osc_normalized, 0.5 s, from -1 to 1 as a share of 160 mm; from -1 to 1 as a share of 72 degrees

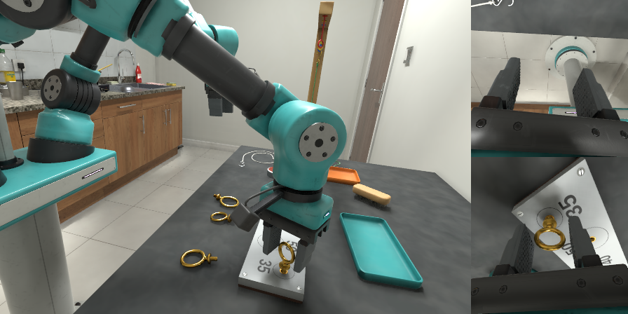R 771 -137 60, -1 0 -100, -91 41 1, 45. L 520 261 200, 7 -1 -100, -13 -99 0, 65. Camera 773 -498 331, -24 91 -33, 96 28 6

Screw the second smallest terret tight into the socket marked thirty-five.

[0.000, 0.000, 0.024, 0.005, 0.004, 0.727, 0.05, 0.000, 0.000, 0.000, 0.000, 0.000, 0.000, -0.39]
